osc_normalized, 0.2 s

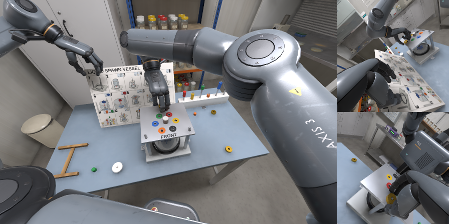R 469 100 198, -7 -2 -100, -88 -46 7, 34, tips 17 21 124, 26 72 125, 6 73 124, -13 40 66. L 523 420 281, 0 0 -100, -34 94 0, 40, tips 16 -18 123, 26 -75 125, 6 -75 125, -13 -40 67. Base. Head 10 48. Camera 128 14 540, 66 12 -74, 18 -98 0

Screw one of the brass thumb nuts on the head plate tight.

[0.000, 0.000, 0.000, 0.004, -0.008, 0.017, 0.29, 0.000, 0.000, 0.000, 0.000, -0.006, 0.000, 0.000, 0.000, 0.000, 0.000, 0.000, 0.000, 0.000, 0.000, 0.000, 0.000, 0.000, 0.000, 0.16, 0.000, 0.000, 0.000, 0.000, 0.000, 0.000, 0.000, 0.000, 0.000, 0.000, 0.000, 0.000, 0.000, 0.000, 0.000, 0.000, 0.000]
